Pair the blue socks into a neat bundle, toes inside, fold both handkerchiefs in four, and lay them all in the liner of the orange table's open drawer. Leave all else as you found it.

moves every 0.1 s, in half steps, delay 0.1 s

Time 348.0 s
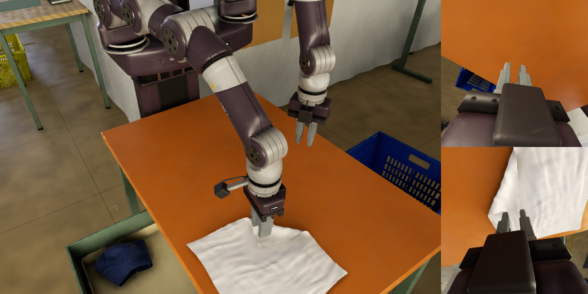C538 R523662379500600499535500406024e486567424 L557642438500600500411500546020e541526472

R501534504
R500528503
R500520503
R498514501
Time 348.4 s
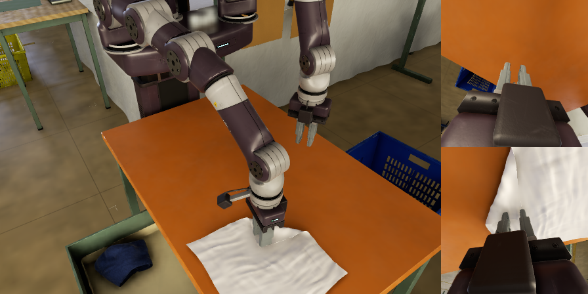C538 R523668379499600500533500406024e486574424 L557642437500600500411500546020e541526472

hold
hold
hold
R498502504500500500495
hold
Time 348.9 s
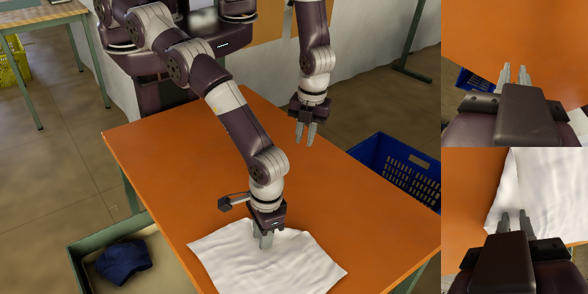C538 R523670379499600500533500406024e485577424 L557642438500600500411500546020e541526472

R495500504500500500495
R495502504500500500504
hold
R498500504500500500504
